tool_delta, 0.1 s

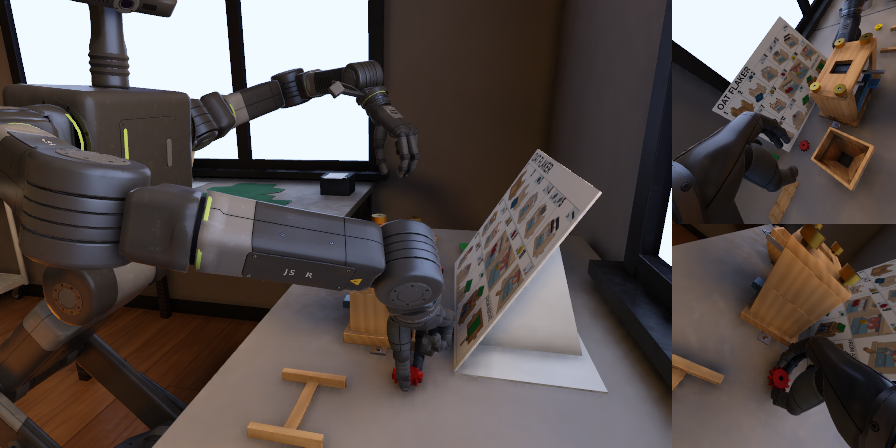R 90 361 526, 0 100 0, 35 0 94, 32, tips 15 24 124, 24 72 125, 6 69 125, -10 40 63, -21 39 56. L 120 156 959, 0 100 0, -68 0 73, 36, tips 15 -21 124, 23 -72 125, 6 -72 125, -10 -40 66, -21 -39 60. Base. Camera 377, -1 28 96, 100 2 0

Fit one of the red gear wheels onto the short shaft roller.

R500500484500500500485t502515496i498489497m500493498r500500497l501501498 L500500500500500500501t500501500i500500500m500500500r500500500l500500500 B500500500
